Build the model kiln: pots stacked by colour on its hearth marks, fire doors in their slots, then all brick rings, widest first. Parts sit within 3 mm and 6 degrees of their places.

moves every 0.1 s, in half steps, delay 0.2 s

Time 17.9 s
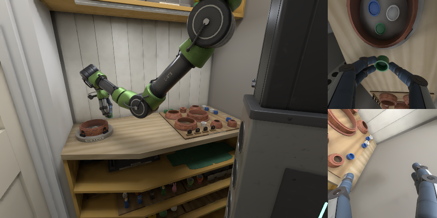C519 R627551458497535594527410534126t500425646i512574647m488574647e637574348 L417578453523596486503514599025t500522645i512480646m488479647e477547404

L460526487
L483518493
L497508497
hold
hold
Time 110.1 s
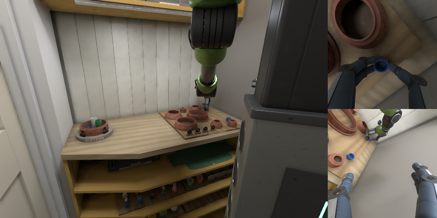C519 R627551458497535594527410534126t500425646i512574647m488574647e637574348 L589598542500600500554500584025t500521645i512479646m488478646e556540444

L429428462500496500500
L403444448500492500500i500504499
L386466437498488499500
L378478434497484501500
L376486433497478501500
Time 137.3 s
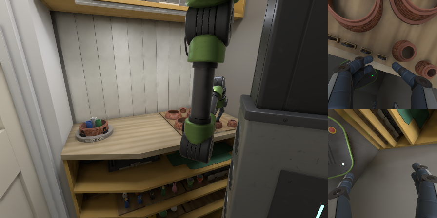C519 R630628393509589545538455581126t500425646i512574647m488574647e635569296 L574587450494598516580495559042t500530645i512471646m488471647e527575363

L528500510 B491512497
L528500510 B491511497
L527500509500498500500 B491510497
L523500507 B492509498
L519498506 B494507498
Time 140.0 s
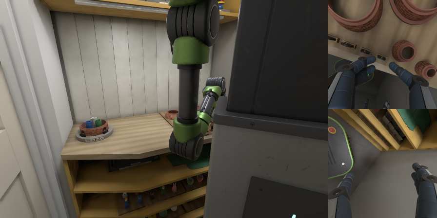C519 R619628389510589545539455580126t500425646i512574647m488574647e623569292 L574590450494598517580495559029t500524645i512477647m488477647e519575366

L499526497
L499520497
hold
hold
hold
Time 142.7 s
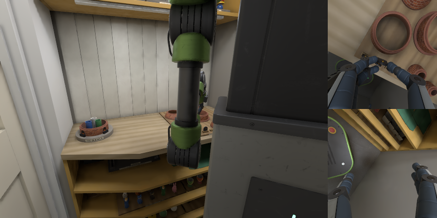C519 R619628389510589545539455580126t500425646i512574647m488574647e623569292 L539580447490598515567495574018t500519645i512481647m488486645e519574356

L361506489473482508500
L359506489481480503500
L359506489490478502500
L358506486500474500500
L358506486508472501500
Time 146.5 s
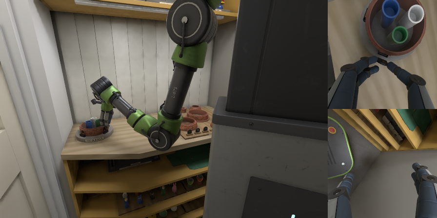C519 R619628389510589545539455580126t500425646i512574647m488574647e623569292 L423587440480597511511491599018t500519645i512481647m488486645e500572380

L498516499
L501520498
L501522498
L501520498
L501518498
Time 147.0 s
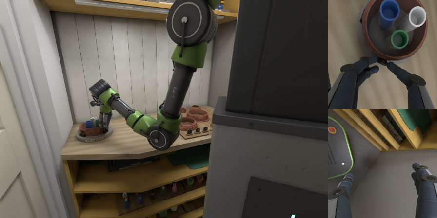C519 R619628389510589545539455580126t500425646i512574647m488574647e623569292 L422591440480597511511491599018t500519645i512481647m488486645e501572379

L501516498
L501512498
hold
L501502498
hold
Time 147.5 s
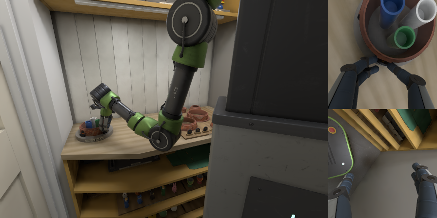C519 R619628389510589545539455580126t500425646i512574647m488574647e623569292 L422594440480597511511491599018t500519645i512481647m488486645e502573379

hold
Lt500499500i500503499
Lt500499500i500501500
Lt500502500i500498500m500498500
Lt500503500i500497500m500497500
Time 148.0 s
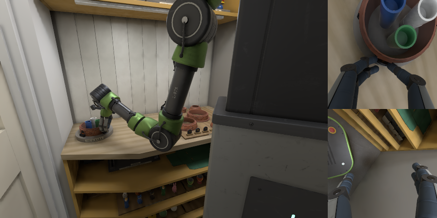C519 R619628389510589545539455580126t500425646i512574647m488574647e623569292 L422595440480597511511491599019t500519646i512481647m488486645e502573379

Lt500504500i500496500m500496500
hold
Lt500501500m500496501
hold
L508498497i500501499m500497501
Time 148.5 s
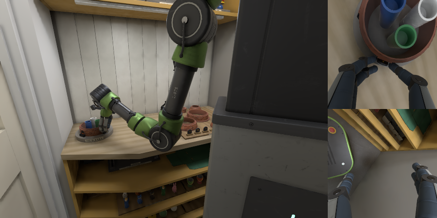C519 R619628389510589545539455580126t500425646i512574647m488574647e623569292 L421595440480597511511491599027t500523646i512477648m488481646e502573379

L518496494m500498500
L522496499m500498500
L515494511
L506496518
L500496515
hold
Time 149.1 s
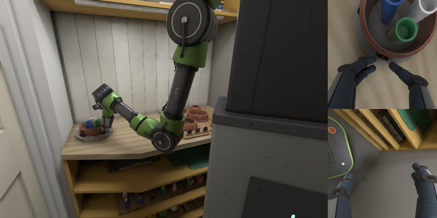C519 R619628389510589545539455580126t500425646i512574647m488574647e623569292 L424594441480597511511491599028t500523646i512478647m488478646e503573379

hold
hold
L509482495t500501500i500499500m500499500
L518464493502500501500
L540454493503502503500
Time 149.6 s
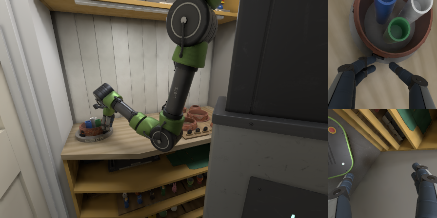C519 R619628389510589545539455580126t500425646i512574647m488574647e623569292 L424594442480597511511491599028t500523646i512478647m488478646e503573379

L564458497505506509500
L596470499503510508500
L619484500500512504500
L632492501494514498500
L636496503488516493500
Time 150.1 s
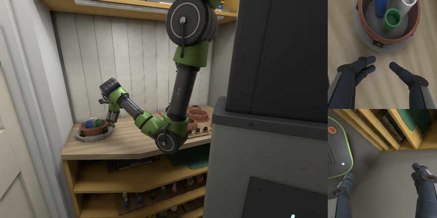C519 R619628389510589545539455580126t500425646i512574647m488574647e623569292 L437586442477596514515489598030t500524646i512477647m488477646e513575374

L637496505481522490500
L637496505474526489500
L635496505472528490500
L635498505469530491500
L637498505473530493500
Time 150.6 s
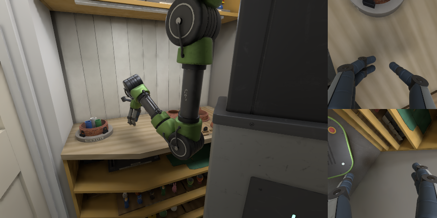C519 R619628389510589545539455580126t500425646i512574647m488574647e623569292 L466585443482598505529500596030t500524646i512477647m488477646e521575369

L637496505476530494500
L637496504486526496500
L637496504496524498500
L638498502507520499500
L638498502516518498500
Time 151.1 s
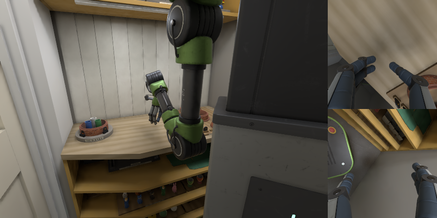C519 R619628389510589545539455580126t500425646i512574647m488574647e623569292 L496585444485598491549515586030t500524646i512477647m488477646e522575365

L637498499521518496500
L637498499526518494500
L637498499528520490500
L636498501526522489500
L636498501520526489500
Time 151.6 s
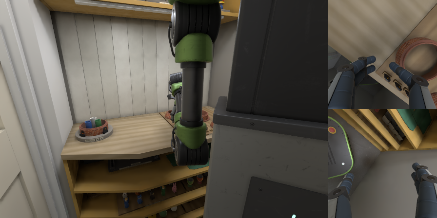C519 R619628389510589545539455580126t500425646i512574647m488574647e623569292 L526585444485599506561504579030t500524646i512477647m488477646e520574352

L634500502513528490500
L624508505505528493500
L609518505500528496500
L576526504496520498500
L545528502495512502500
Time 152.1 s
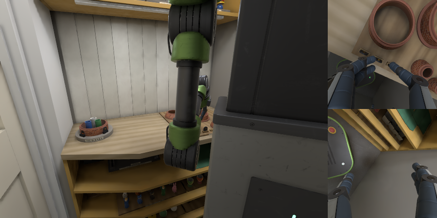C519 R619628389510589545539455580126t500425646i512574647m488574647e623569292 L554585445493598519575492566030t500524646i512477647m488477646e514574355

L519520501
L506510500497502501500
hold
hold
hold
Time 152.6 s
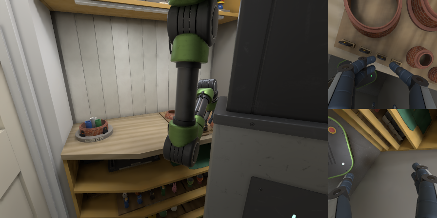C519 R619628389510589545539455580126t500425646i512574647m488574647e623569292 L562589445494598517579495561030t500524646i512477647m488477646e515574358

hold
L498500499
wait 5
L498518499
L496534498
L496540498
L497532497
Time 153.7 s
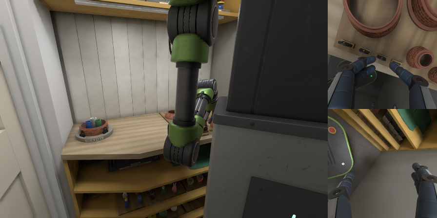C519 R619628389510589545539455580126t500425646i512574647m488574647e623569292 L562591445494598516579495561030t500524646i512477647m488477646e514574357

L499524497501500498500
L500518500
L500512500
hold
hold
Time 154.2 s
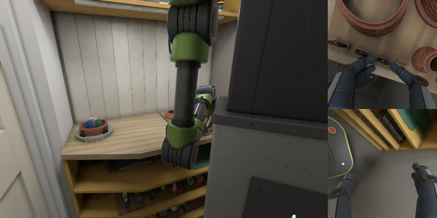C519 R619628389510589545539455580126t500425646i512574647m488574647e623569292 L562598445494598516579494561030t500524646i512477647m488477646e513574354

hold
Lt500495500i500504500m500504500
Lt500494500i500505500
Li500505500m500505500
Lt500495500i500505500m500505500
Lt500498499i500501499m500501500
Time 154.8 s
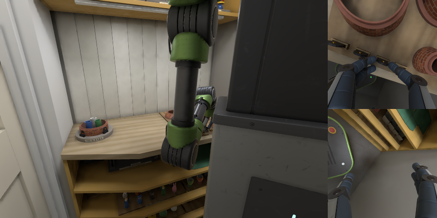C519 R619628389510589545539455580126t500425646i512574647m488574647e623569292 L562598445495598516579494561023t500520646i512480647m488480646e513574354

Lt500495498i500504499m500501499
L498496499
L498484499t500495498i500505498m500502499
L496464498i500506498
L487442501508496497500t500496499
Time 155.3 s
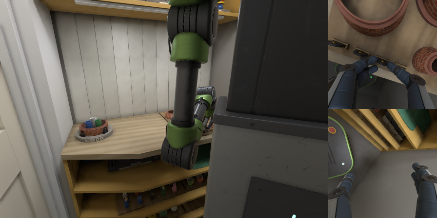C519 R619628389510589545539455580126t500425646i512574647m488574647e623569292 L562598445495598516579494561019t500518645i512480647m488483646e513574354

L468426504516494498500
L434428518526500511500
L402442532531510530500
L391466554531526554500
L395484569526540572500
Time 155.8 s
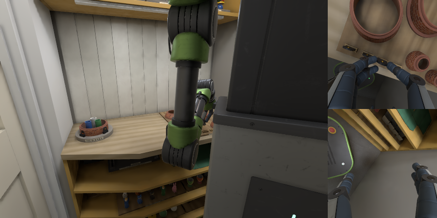C519 R619628389510589545539455580126t500425646i512574647m488574647e623569292 L554585447492596526579490560018t500518645i512480647m488485645e514573352

L410496569518550581500
L419500559511556583500
L421502543502560583500
L419502527494562582500
L415502512486564579500
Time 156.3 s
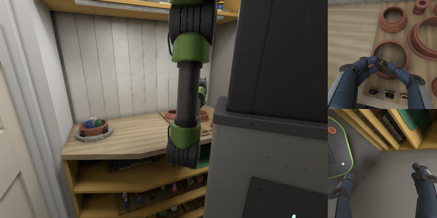C519 R619628389510589545539455580126t500425646i512574647m488574647e623569292 L533582461458576549590528532018t500518645i512480647m488485645e517574355

L410500503479564576500
L402500496473564573500
L397500491468566571500
L388500488465568568500
L382500487459570565500
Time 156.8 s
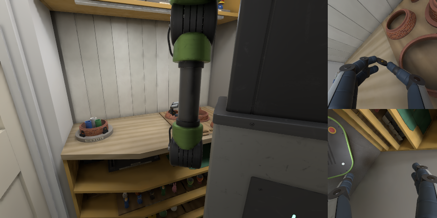C519 R619628389510589545539455580126t500425646i512574647m488574647e623569292 L513582464448555565563576486018t500518645i512480647m488485645e519574352

L372498489459572561500
L369498492458572558500
L367498496459574556500
L370498499457574556500
L375498504457576556500
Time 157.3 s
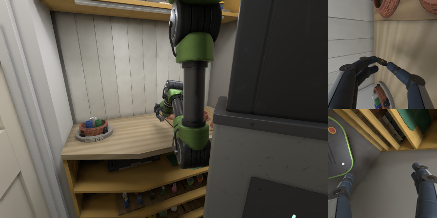C519 R619628389510589545539455580126t500425646i512574647m488574647e623569292 L486582462461554575504582443018t500518645i512480647m488485645e524574356

L380496506457576556500
L388496507455574555500
L396494510451572553500
L401494513448572552500
L405494514442570549500
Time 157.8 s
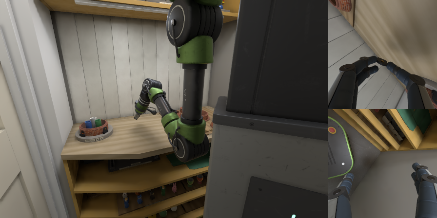C519 R619628389510589545539455580126t500425646i512574647m488574647e623569292 L461582463480566572440550438018t500518645i512480647m488485645e521575369

L409494516439568546500
L413494515434566544500
L414494518430564538500
L412496517424560531500
L400496521419554522500
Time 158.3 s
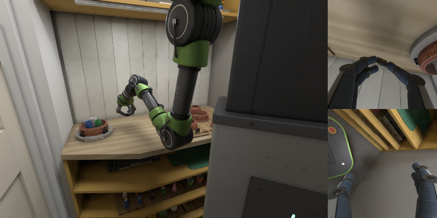C519 R619628389510589545539455580126t500425646i512574647m488574647e623569292 L441582466486588545405500469018t500518645i512480647m488485645e508573386

L388498524418548513500
L385506525428534502500
L396514521441520490500
L425522512460508487500
L457524504475502487500
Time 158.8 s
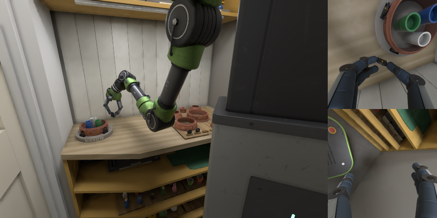C519 R619628389510589545539455580126t500425646i512574647m488574647e623569292 L418583471484599496402484511018t500518645i512480647m488485645e490561409

L483518499
L496508498
hold
hold
hold
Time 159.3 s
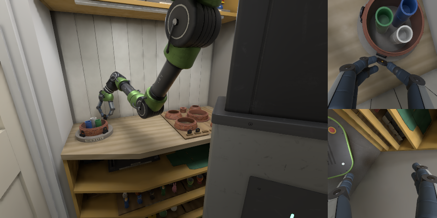C519 R619628389510589545539455580126t500425646i512574647m488574647e623569292 L410587472490598481401493514018t500518645i512480647m488485645e485555414

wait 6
L502498496
hold
hold
hold
L499502493497496497500
L497506488496492494500
L495510485495492491500
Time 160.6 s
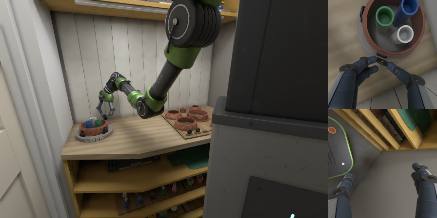C519 R619628389510589545539455580126t500425646i512574647m488574647e623569292 L410587472490598481401493514018t500518645i512480647m488485645e485555414

L497514488497494492500
L498516490
L500518496
L502518496
L502518496
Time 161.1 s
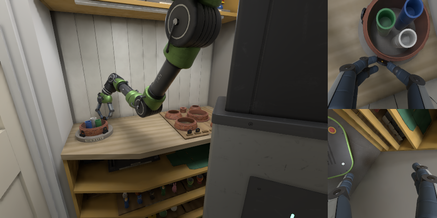C519 R619628389510589545539455580126t500425646i512574647m488574647e623569292 L409591470496597478401498510018t500518645i512480647m488485645e483554415

L502516496
L502512496
Lt500497499
L501502498t500498500m500499501
hold
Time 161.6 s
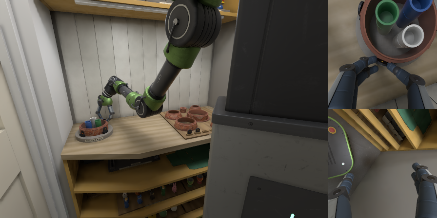C519 R619628389510589545539455580126t500425646i512574647m488574647e623569292 L409594470496597478401498510018t500518645i512480647m488485645e483555414

hold
Lt500497499
Lt500497499i500504499
Lt500499500i500501500
Lt500501500i500499500m500499500
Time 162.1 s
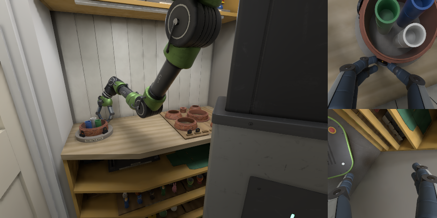C519 R619628389510589545539455580126t500425646i512574647m488574647e623569292 L409595470496597478401498510019t500519646i512481647m488483646e483555414

Lt500503500i500498500m500498500
Lt500504500i500497500m500496500
Li500497500
Lt500503500m500497500
Lt500501500i500500499m500498500
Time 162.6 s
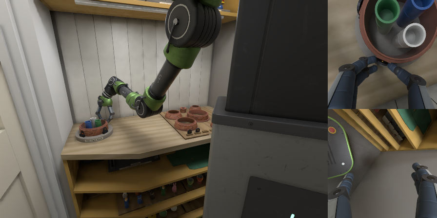C519 R619628389510589545539455580126t500425646i512574647m488574647e623569292 L409595470496597478401498510025t500522646i512478647m488481646e483554414

L503498499
L505498509i500501500m500499500
L506496518
L496496516
L484496506
L484496497
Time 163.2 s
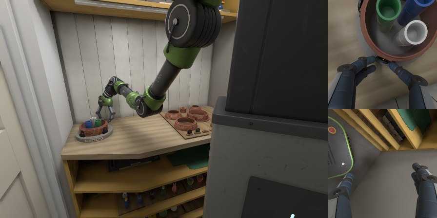C519 R619628389510589545539455580126t500425646i512574647m488574647e623569292 L410595472496597478401498510028t500523646i512478647m488479646e483553416

hold
hold
hold
L501498498
L501496498t500501500i500499500m500499500
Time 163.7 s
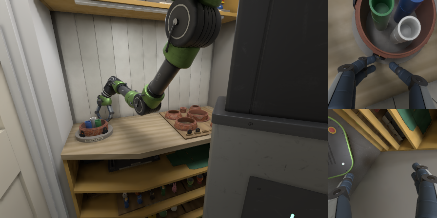C519 R619628389510589545539455580126t500425646i512574647m488574647e623569292 L407594472496597478401498510028t500523646i512478647m488478646e482552416

L505482504
L509462510504500502500
L526438505517500511500m500499500
L549426492536496522500
L582438476559484520500
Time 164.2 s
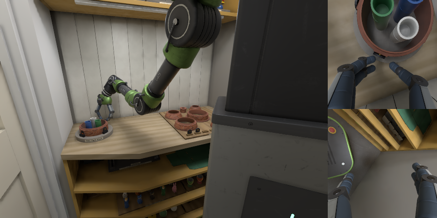C519 R619628389510589545539455580126t500425646i512574647m488574647e623569292 L408591473495598479401497510030t500524646i512477647m488478646e483553417

L605458466573470511500
L607480467580456497500
L595494475579446483500
L581502482575440471500
L572506489569436464500
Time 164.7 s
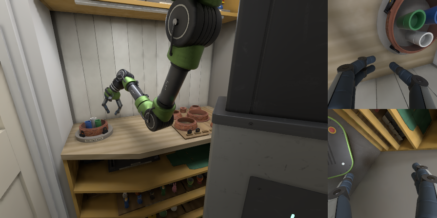C519 R619628389510589545539455580126t500425646i512574647m488574647e623569292 L426581470485596523402488487030t500524646i512477647m488477647e500569396

L570506493565434460500
L569504496559432458500
L570504499556430454500
L572504500552430453500
L574506501550428449500
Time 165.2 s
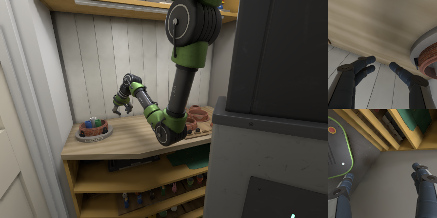C519 R619628389510589545539455580126t500425646i512574647m488574647e623569292 L442582469488577562422531446030t500524646i512477647m488477647e510574383

L578506500546426448500
L581506499541424448500
L586504497538424446500
L592504493536424446500
L596504488534422445500
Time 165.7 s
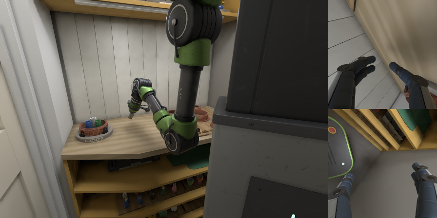C519 R619628389510589545539455580126t500425646i512574647m488574647e623569292 L458583470474559576477573435030t500524646i512477647m488477647e519575372

L602504480530422443500
L605504473529422443500
L609504468525424441500
L611502462522424438500
L612502456515424435500
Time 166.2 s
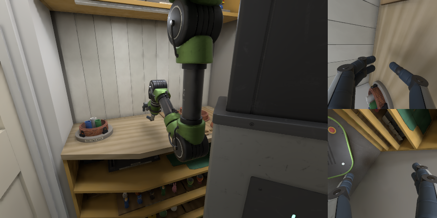C519 R619628389510589545539455580126t500425646i512574647m488574647e623569292 L480584467454557568542582461030t500524646i512477647m488477647e523575361

L611500453511426433500
L607500452505426431500
L604500453499428430500
L601502456491428429500
L598500459484428430500
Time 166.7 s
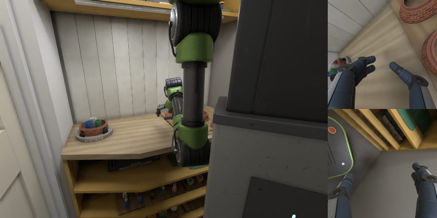C519 R619628389510589545539455580126t500425646i512574647m488574647e623569292 L504584457453575546586551506030t500524646i512477647m488477646e522574354

L594500463477430432500
L593500465470432433500
L602502469460436435500
L610504470455446442500
L611506473458466456500
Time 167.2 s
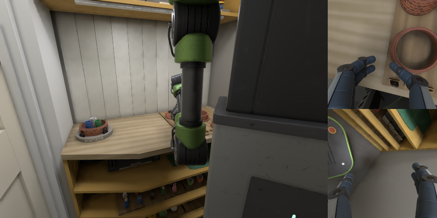C519 R619628389510589545539455580126t500425646i512574647m488574647e623569292 L526585448481597514587510549030t500524646i512477647m488477646e521575359

L601510475467486471500
L578514481477500484500
L549516486485506494500
L525512493492506499500
hold
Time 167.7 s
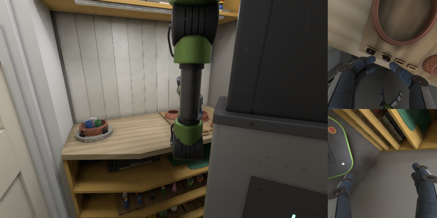C519 R619628389510589545539455580126t500425646i512574647m488574647e623569292 L548588442506599485578504562030t500524646i512477647m488477646e520575365

hold
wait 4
L498500499
hold
hold
hold
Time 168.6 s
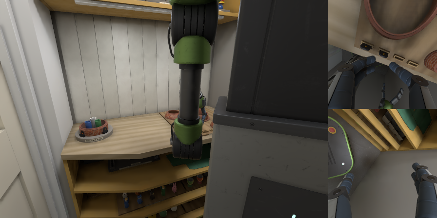C519 R619628389510589545539455580126t500425646i512574647m488574647e623569292 L549589442506598484579505561030t500524646i512477647m488477646e520575366

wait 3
L499518497
L501534498501498498500
L501540498
L500532500
L498524499500500500500
L498520499
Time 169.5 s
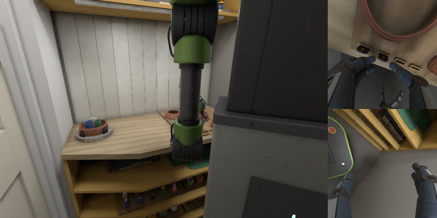C519 R619628389510589545539455580126t500425646i512574647m488574647e623569292 L550595442507598484579505561030t500524646i512477647m488477646e520575362

hold
L501506498
hold
hold
hold
